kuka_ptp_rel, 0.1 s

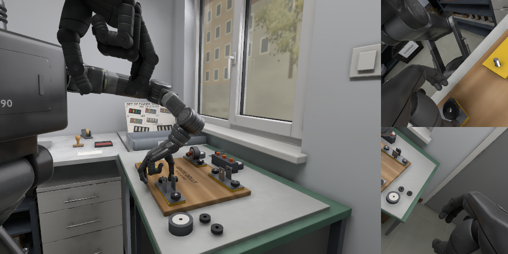R joints -23 132 43 121 112 -43 24, 416 -158 347, 0 0 -100, 82 58 0, 37, tips 15 21 124, 24 72 125, 6 73 125, -10 40 66, -22 39 59. L joints 82 51 -101 101 115 -85 -113, 331 224 58, -1 0 -100, 92 38 -1, 65, tips 15 -7 124, 24 -87 126, 7 -87 125, -10 -40 66, -22 -39 60. Torso joints 275. Base. Camera 567 -385 335, -20 97 -15, 98 21 2

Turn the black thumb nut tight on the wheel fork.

R: GRIP(36.7)
L: PTP_REL {A1 -0.06, A2 -0.08, A3 0.21, A4 -0.57, A5 -0.11, A6 0.06, A7 -0.53}
L: GRIP(44.2)
L: SET_thumb({thumb_x 0.0, thumb_y -3.7, thumb_z 0.1})
L: SET_index({index_x 0.0, index_y 4.1, index_z 0.0})
L: SET_middle({middle_x 0.0, middle_y 4.3, middle_z 0.0})
